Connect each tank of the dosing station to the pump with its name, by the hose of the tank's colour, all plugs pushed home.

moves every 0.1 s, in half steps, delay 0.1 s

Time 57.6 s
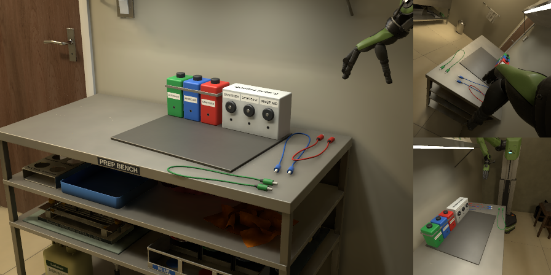C520 R615586609500600500413500550096t515488623i521606624m504606625r487607622e659473621

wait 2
Ri501500500r500489501
Ri502500500m501500500r500458494
Ri502500500m502500500r502437467
Rm502500500r503449447
Rr502477457
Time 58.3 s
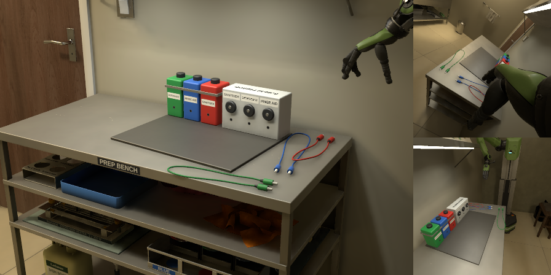C520 R615586609500600500413500550096t515488623i523605624m505606625r488563614e659473621

Rr501496479
Rr500499493
Rr500500495
B500500505
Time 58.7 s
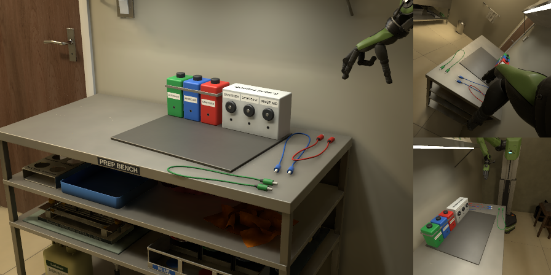C520 R615586609500600500413500550096t515488623i523606624m506606625r490539570e659473621

B500500519
R498500500 B500500537
B500500553
R494500497 B500500562
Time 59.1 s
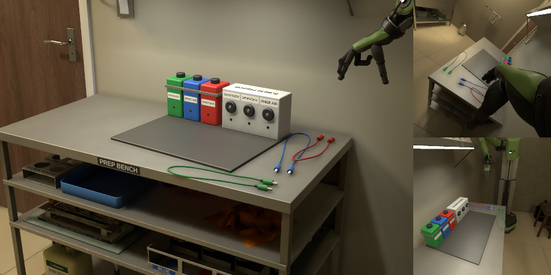C520 R610586606500600499411500545096t515488623i523606624m506606625r490540566e653473620

B500500566
B500500564
B500500555
B500500540
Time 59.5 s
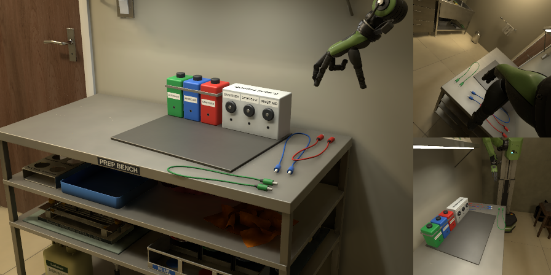C520 R590586592500600500404501528096t515488623i523606624m506606625r490540566e630472614

B500500522
hold
R504500503
hold
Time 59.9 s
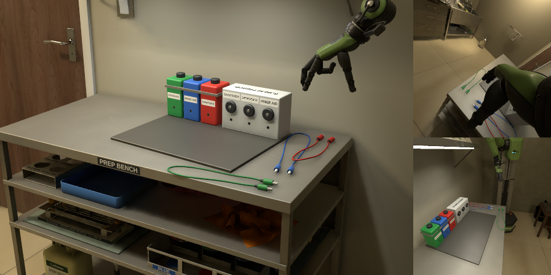C520 R583587585501600500402501520096t515488623i523606624m506606625r490540566e621472610

hold
hold
hold
R509516520498504498500t500508501i500489501m500492500
